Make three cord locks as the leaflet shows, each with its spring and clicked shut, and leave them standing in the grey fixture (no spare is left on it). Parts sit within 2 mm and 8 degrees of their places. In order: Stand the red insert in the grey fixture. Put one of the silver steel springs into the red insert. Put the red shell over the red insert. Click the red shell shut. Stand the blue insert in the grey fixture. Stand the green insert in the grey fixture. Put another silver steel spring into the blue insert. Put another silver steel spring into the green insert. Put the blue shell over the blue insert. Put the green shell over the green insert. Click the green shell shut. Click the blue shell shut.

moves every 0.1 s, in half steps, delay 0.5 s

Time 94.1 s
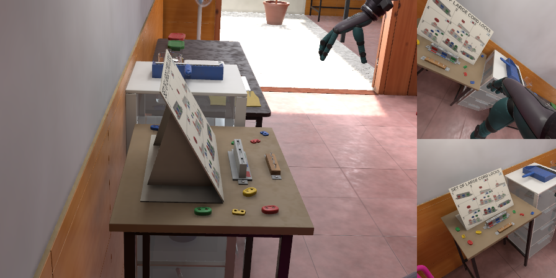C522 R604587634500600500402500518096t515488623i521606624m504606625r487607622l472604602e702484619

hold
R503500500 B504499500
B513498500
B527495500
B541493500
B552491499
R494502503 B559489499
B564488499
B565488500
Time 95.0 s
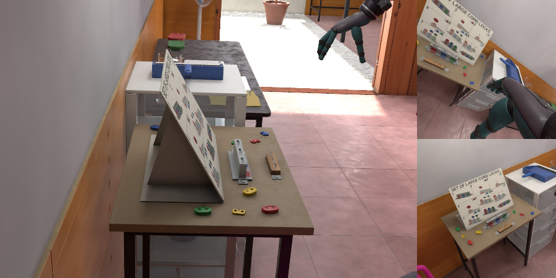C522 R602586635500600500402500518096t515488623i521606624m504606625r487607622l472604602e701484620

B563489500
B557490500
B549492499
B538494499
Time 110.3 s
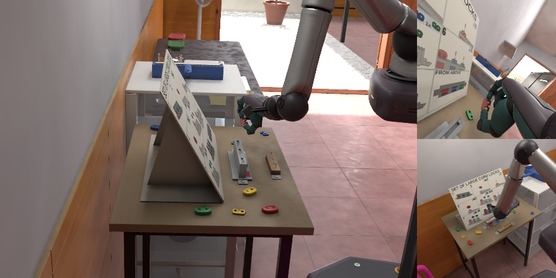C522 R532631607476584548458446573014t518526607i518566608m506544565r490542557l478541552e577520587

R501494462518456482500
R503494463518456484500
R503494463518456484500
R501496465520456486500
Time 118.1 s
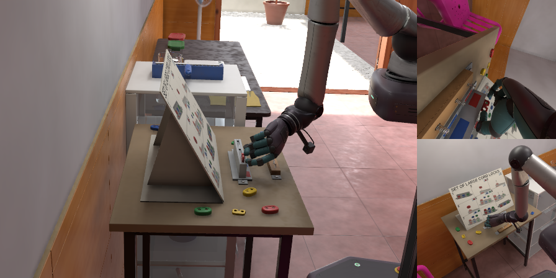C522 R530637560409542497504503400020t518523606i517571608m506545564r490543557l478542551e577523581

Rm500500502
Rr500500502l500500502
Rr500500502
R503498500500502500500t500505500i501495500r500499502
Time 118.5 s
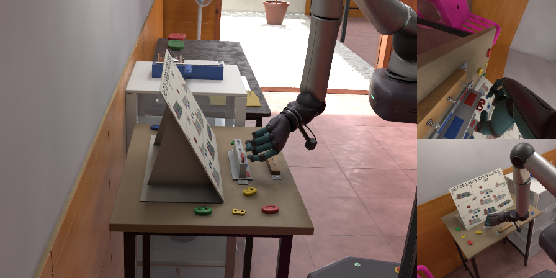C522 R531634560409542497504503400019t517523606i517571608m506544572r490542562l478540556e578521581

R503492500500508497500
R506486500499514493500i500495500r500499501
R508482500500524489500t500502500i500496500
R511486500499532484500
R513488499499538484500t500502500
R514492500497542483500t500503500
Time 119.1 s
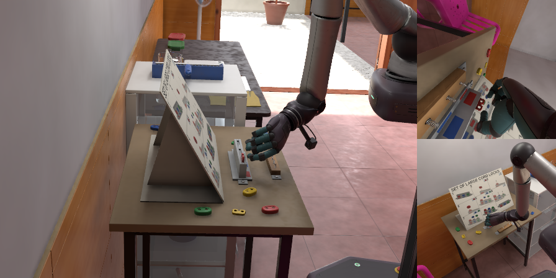C522 R531634560409542498504503400015t517525606i517567608m506544574r490541565l479539559e579520581

R516494501496544484500t500500499i500497499
R517496503496546484500t501502499i501495498m500500498r500500498l500500499
R517498503494546486500t501500500i500498499m500500501r499500500l501500500
R517500503494546489500t500504499i500498499m500500499r500500499l500500499
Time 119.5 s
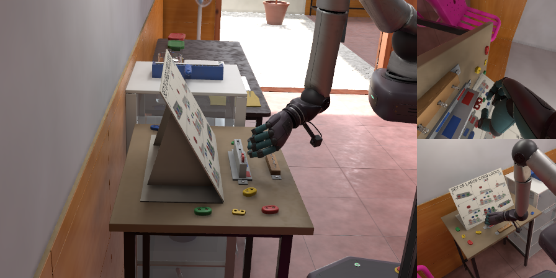C522 R532632561413548510491503400010t517529606i518563608m506544574r490540566l479539559e583515580

R518500501491546492500t500501501i500503501m500500501r500500501l500500501
R521502504492548494500
R520502506493548496500t500499501
R520504506492548497500
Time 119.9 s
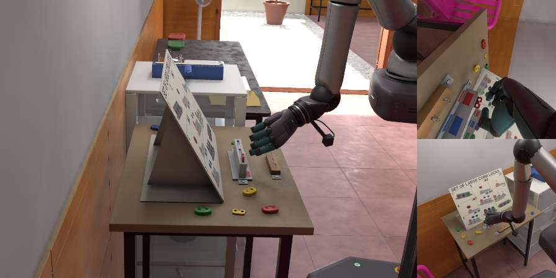C522 R534632561421555526470503405007t517530606i518560607m506543573r490540566l479539559e588512577

R520506506493548499500
R521506507492548500500
R521508510493548501500
R521508510493548501500
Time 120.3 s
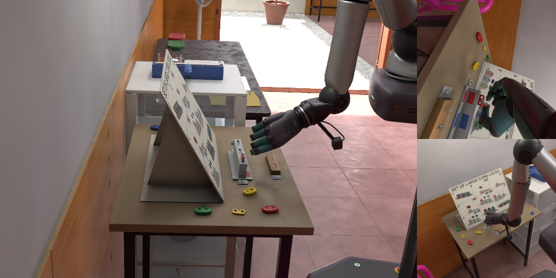C522 R537632562435561545444501417005t518532607i518562608m506543574r490540566l478539560e593510571

R523510511493546504500
R523510511493546504500
R523512511492546506500
R523514511490548504500
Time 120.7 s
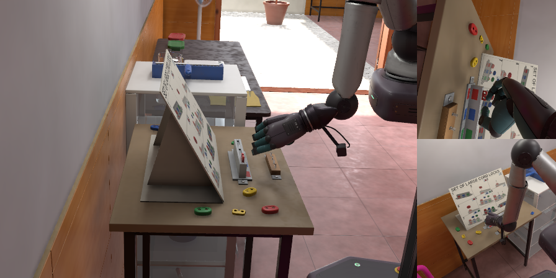C522 R541633564449564558424498435006t518532607i518562608m506543574r490540566l478539560e596512567

R524516513490548504500
R524518513489546506500
R520516514490542507500
R518516513490536507500
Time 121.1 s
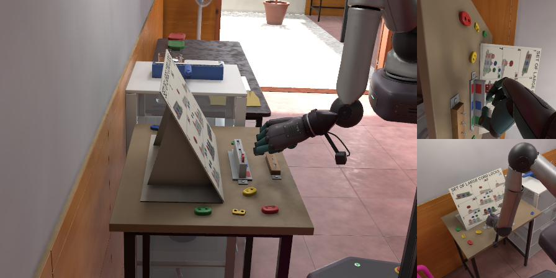C522 R544635566464566566410494457006t518532607i518562608m506543574r490540566l478539560e596515564

R514514511493528504500
R511514508494520503500
R507510507496512501500
R504506504497508503500
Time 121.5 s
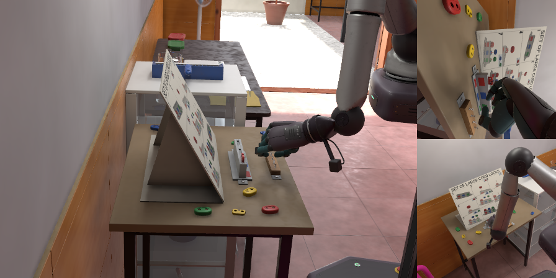C522 R549638568481569569402490483006t518532607i518562608m506543574r490540566l478539560e594519562

R503502503499504501500
hold
R501500501
hold
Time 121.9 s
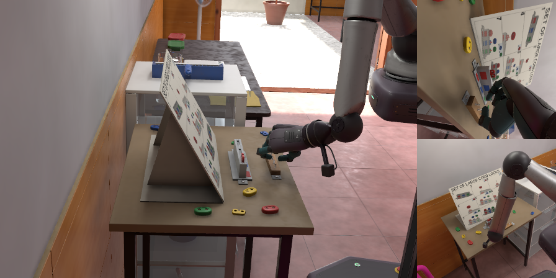C522 R551641569490572569401487499006t518532607i518562608m506543574r490540566l478539560e592521561

hold
R503506503
R503514503
R503518503
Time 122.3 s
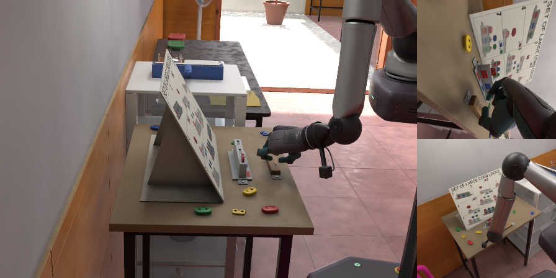C522 R551642569491572568401486501006t518532607i518562608m506543574r490540566l478539560e592522561

R503518500
R503514500
R503510500
R501504501
hold
Rt500505500i500495500
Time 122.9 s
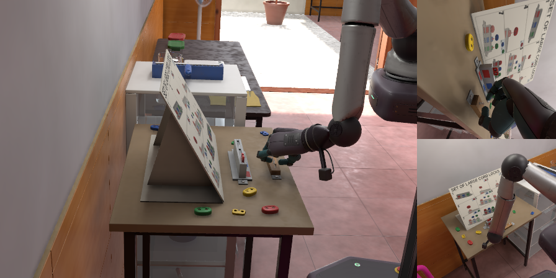C522 R551644570491572568401486501006t518532607i518562608m506543574r490540566l478539560e591524560

hold
Rt501504500i500495500
hold
hold
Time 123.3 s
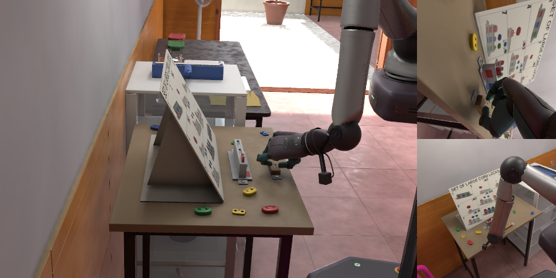C522 R551645569491572568401486501006t517532606i518562608m506543574r490540566l478539560e591525559

Rt501501500i500499500
Rt501498500i501498499m500500499r500500499l501500499
Rt501499500m500500498r500500498l501500498
Ri500498499m500500498r500500497
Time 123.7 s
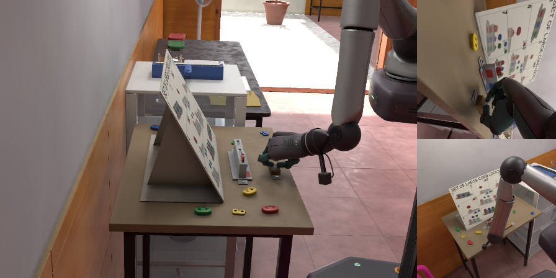C522 R551646569491572568401486501000t517537606i518557608m506543574r490540566l478539560e590525559

Rm500500498l500501498
hold
Ri500499500
Rm500500499
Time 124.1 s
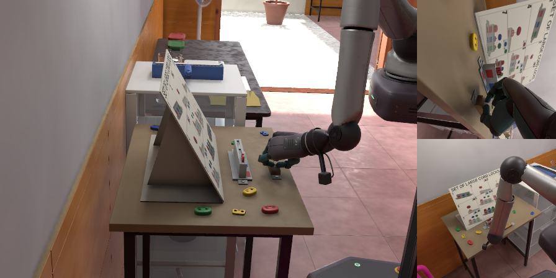C522 R551646569491572568401486501000t517537606i519555607m506543573r490540565l479539559e590525560

Ri500499500
hold
Ri500499500
R501498501t500501500r500501499
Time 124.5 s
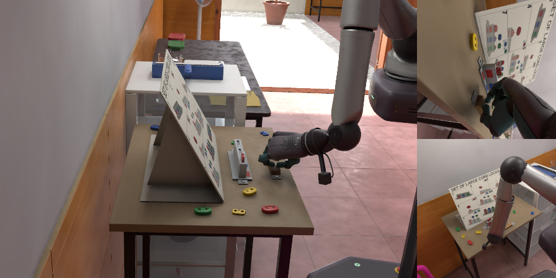C522 R551646569491572568401486501000t517537606i519555607m506543571r490540563l479540557e590525560

R501494501
R501490501
R501486501i500498500
R501484501
R500480500497500500500r500500501
